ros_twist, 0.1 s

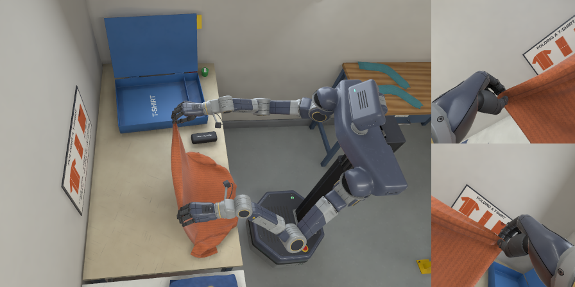R 756 -207 1202, 62 0 -79, 79 1 62, 0, tips 17 45 122, 21 62 126, 3 60 126, -12 53 122, -28 55 109. L 752 243 1203, 62 0 -78, -78 0 -62, 0, tips 16 -45 121, 20 -61 126, 4 -59 125, -12 -55 122, -28 -57 110. Base. Camera 799 702 2462, -14 -52 -84, -99 11 10

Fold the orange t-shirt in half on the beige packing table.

right_twist: {linear: {x: 0.016, y: 0.002, z: -0.013}, angular: {x: 0.00, y: 0.00, z: 0.00}}
right_gripper: {position: 0.000}
right_thumb: {thumb_x: 0.000, thumb_y: 0.000, thumb_z: 0.000}
right_index: {index_x: 0.000, index_y: 0.000, index_z: 0.000}
right_middle: {middle_x: 0.000, middle_y: 0.000, middle_z: 0.000}
right_ring: {ring_x: 0.000, ring_y: 0.000, ring_z: 0.000}
right_little: {little_x: 0.000, little_y: 0.000, little_z: 0.000}
left_twist: {linear: {x: 0.017, y: 0.003, z: -0.011}, angular: {x: 0.00, y: 0.04, z: 0.00}}
left_gripper: {position: 0.000}
left_thumb: {thumb_x: 0.000, thumb_y: 0.000, thumb_z: 0.000}
left_index: {index_x: 0.000, index_y: 0.000, index_z: 0.000}
left_middle: {middle_x: 0.000, middle_y: 0.000, middle_z: 0.000}
left_ring: {ring_x: 0.000, ring_y: 0.000, ring_z: 0.000}
left_little: {little_x: 0.000, little_y: 0.000, little_z: 0.000}
cmd_vel: {linear: {x: 0.000, y: 0.000}, angular: {z: 0.00}}
